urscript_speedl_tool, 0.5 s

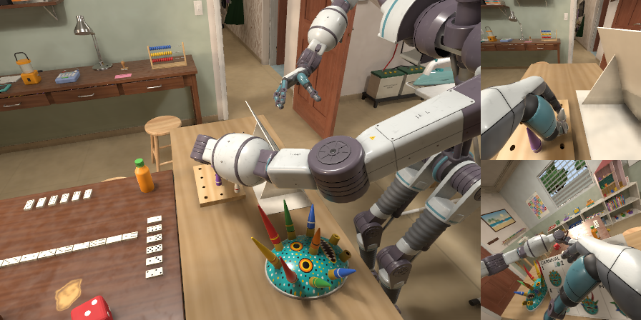R 206 465 997, 17 42 -89, -98 -1 -20, 119, tips 21 -14 152, 30 130 154, 6 130 154. L -73 692 912, 45 86 23, 47 0 -88, 6, tips 21 -39 153, 24 -75 154, 9 -55 87. Base. Camera 1541, -2 60 80, 100 4 0

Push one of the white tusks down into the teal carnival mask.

speedl(in_tool([0.000, 0.000, 0.000, 0.00, 0.00, 0.00]), a=5) # right
rq_move(0) # right
set_thumb([0.000, 0.000, 0.000]) # right
set_index([0.000, 0.000, 0.000]) # right
set_middle([0.000, 0.000, 0.000]) # right
speedl(in_tool([0.041, 0.185, -0.118, -0.02, -0.18, -0.12]), a=5) # left
rq_move(255) # left
set_thumb([0.000, 0.000, 0.000]) # left
set_index([0.000, 0.000, 0.000]) # left
set_middle([0.000, 0.000, -0.012]) # left
set_base([0.000, 0.000, 0.000])
